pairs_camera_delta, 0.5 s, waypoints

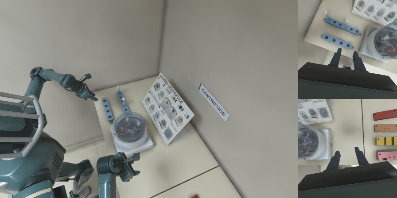R -68 318 786, 39 38 84, 54 65 -54, 46. L -342 -12 1067, 39 40 83, 52 64 -56, 36. Base. Camera 1050, 3 -67 -75

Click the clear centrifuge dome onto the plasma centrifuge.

R: position x=+2 y=+8 z=-8 rotation rx=-0.4 ry=+0.8 rz=+0.6 | L: position x=+0 y=+0 z=+0 | base forward=+0 left=+0 turn_left=+0.0
